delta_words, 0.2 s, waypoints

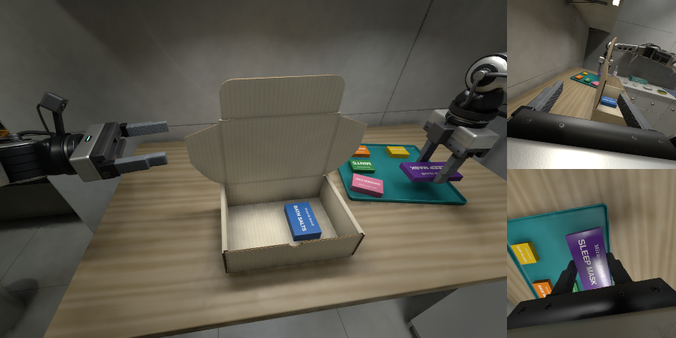R 408 315 377, 0 100 0, 2 0 -100, 54. L -170 213 332, 96 0 28, 28 0 -96, 100. Base. Head -4 40. Camera 1280, 0 64 77, 100 0 0

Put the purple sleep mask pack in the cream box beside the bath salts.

R left 45 up 17 near 32 ccw 12 close 2 L right 0 B500500500 E501500
